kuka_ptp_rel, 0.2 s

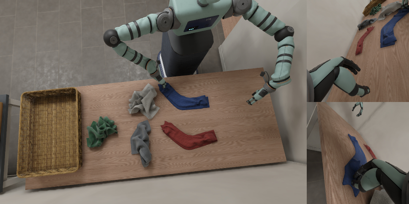R joints 60 100 -100 139 -11 -31 107, 356 -284 13, 15 8 -98, 87 47 18, 5, tips 13 33 103, 17 49 105, 4 52 105. L joints 72 63 -52 83 115 -70 0, 608 226 151, 0 -1 -100, -64 77 0, 46, tips 13 -10 105, 18 -69 106, 3 -69 106. Torso joints 212. Base. Camera 700 -414 1186, -19 3 -98, 22 98 -1

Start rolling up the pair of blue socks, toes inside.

R: PTP_REL {A1 -0.52, A2 -0.18, A3 0.43, A4 -0.01, A5 -1.19, A6 -0.27, A7 1.07}
R: GRIP(0.0)
R: SET_thumb({thumb_x 1.1, thumb_y 14.4, thumb_z -5.7})
R: SET_index({index_x -0.2, index_y -9.9, index_z -3.8})
R: SET_middle({middle_x 0.0, middle_y -5.6, middle_z -2.9})
L: GRIP(45.8)
